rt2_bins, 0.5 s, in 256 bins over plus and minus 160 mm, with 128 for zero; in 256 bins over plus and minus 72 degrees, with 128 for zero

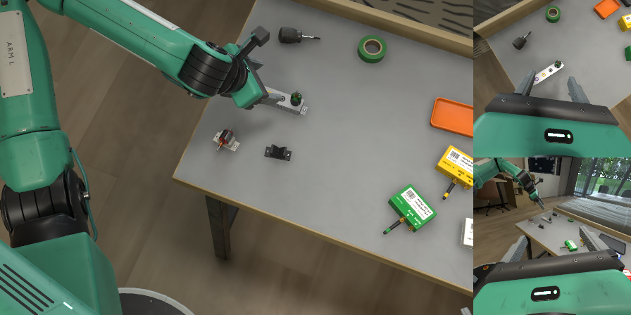R 592 -81 267, -6 99 -15, 96 10 28, 110. L 490 443 150, 57 20 -80, 21 -97 -9, 68. Camera 302 -137 1231, 8 38 -92, 97 -24 -1

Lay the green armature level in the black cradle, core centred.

0 128 128 128 128 128 128 0 158 124 78 120 131 142 98
